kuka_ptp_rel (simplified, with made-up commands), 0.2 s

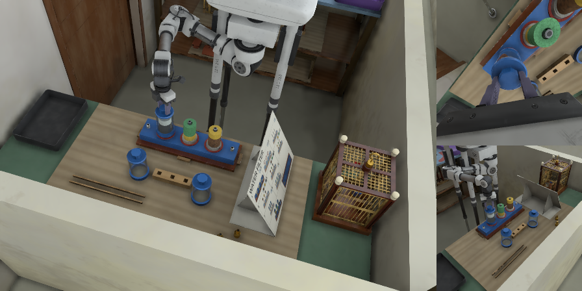R joints 109 100 -79 123 -75 93 -132, 515 -279 232, 1 0 -100, 53 85 1, 41. Torso joints 673. Base. Camera 1520 170 1446, -59 -12 -80, -28 96 7

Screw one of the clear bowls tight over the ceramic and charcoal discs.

PTP_REL {A1 0.45, A2 2.20, A3 -1.09, A4 0.14, A5 1.06, A6 -2.06, A7 21.66}
GRIP(35.8)
